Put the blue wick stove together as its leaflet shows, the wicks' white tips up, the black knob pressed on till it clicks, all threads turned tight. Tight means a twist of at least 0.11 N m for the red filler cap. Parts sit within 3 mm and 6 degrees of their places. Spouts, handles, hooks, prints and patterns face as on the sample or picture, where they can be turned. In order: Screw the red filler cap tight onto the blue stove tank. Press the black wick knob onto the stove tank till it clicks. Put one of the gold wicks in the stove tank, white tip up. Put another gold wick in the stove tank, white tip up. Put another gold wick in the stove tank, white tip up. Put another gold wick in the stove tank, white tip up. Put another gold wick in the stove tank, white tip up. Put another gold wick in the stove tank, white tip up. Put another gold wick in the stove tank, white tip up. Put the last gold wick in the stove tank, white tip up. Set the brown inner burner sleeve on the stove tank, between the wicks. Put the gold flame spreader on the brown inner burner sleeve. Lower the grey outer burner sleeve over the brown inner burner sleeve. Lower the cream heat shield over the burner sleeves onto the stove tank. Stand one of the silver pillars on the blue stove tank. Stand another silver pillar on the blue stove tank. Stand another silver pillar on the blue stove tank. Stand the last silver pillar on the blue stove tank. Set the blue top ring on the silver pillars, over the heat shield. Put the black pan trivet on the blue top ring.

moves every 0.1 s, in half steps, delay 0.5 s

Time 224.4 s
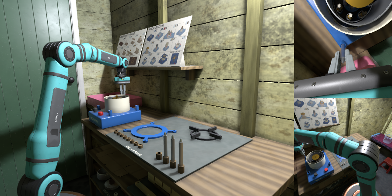C510 R450556604500600500403500474026

R501442497
R502426492
R509424472
R516434444500500500503
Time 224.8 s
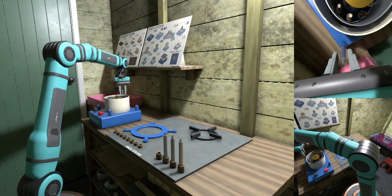C510 R450556604500600500403500474026

R529454411
R535470386
R541488373
R542496368
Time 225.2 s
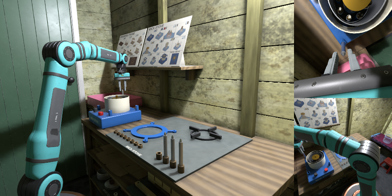C510 R450547604500600500403500474026

R544504367
R543508365
R543510365
R544512367
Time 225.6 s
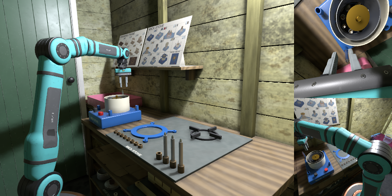C510 R456540586500600501403500474029

R544512367
R544514367
R541514366
R542514368
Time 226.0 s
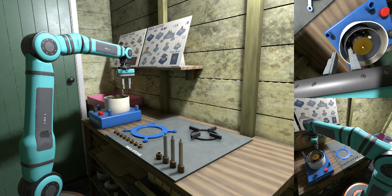C510 R462541567500600501403500474029

R542514368
R544514367
R544516367
R544514367
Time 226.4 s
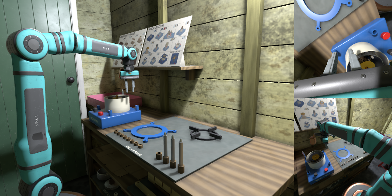C510 R470543544500600501403500474029

R542514368
R542514368
R542514368
R544516367
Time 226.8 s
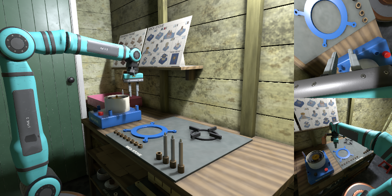C510 R477546522500600501403500474029

R544514367
R544514367
R545512368
R545510368
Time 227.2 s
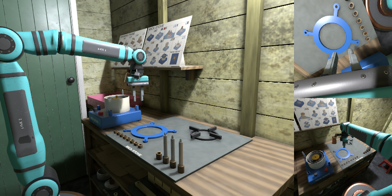C510 R485550496499600501403500474029

R544510367
R544510367
R544510367
R544510367
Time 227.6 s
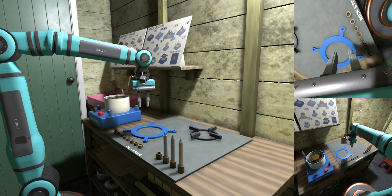C510 R492552477500600501403500474029

R544510367
R545512368
R542514375
R538518387
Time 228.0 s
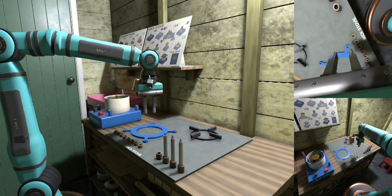C510 R500554451500600501403500474029

R528518414
R520518444
R511512472
R503506489497500499500
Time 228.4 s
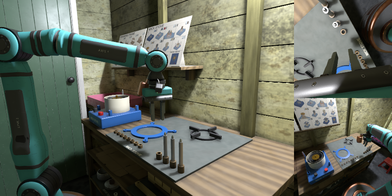C510 R507557429500600501403500474029

hold
hold
R498496501
hold
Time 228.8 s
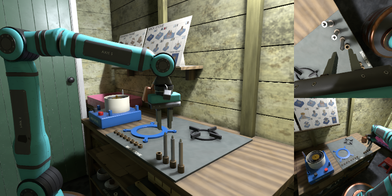C510 R512560417500600501403500474029

hold
hold
R497498502
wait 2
R497496502
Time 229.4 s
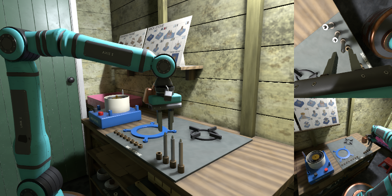C510 R512560417500600500403500474029

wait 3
R498504501
R498510501
R498524501
R497536499
R496544500
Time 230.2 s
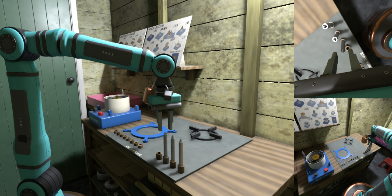C510 R511560417500600500403500474029

R496546500
R498536501
R498524501
R498512501
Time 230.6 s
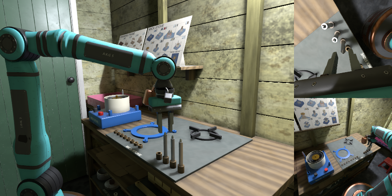C510 R512563417500600500403500474029

hold
hold
R497498499500500500480
hold
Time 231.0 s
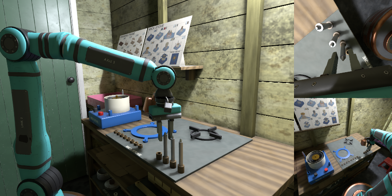C510 R512571417500600500403500474029

hold
hold
hold
hold
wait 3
